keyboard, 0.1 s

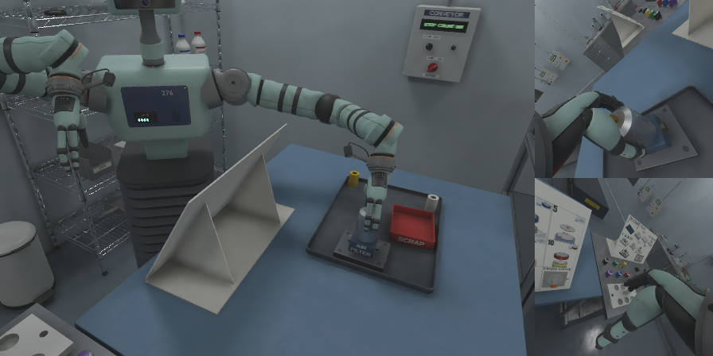R -371 320 633, 0 100 0, 19 0 -98, 81, tips 13 -10 103, 18 89 104, 3 89 105. L 252 493 669, 0 100 1, 16 -1 99, 59, tips 13 -3 105, 20 -75 105, 5 -75 105. Base. Camera 1454, 1 50 86, 100 -2 0

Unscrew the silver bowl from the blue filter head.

L> e10 x3 thumb 0 -1 0 index 0 4 0 middle 0 2 0
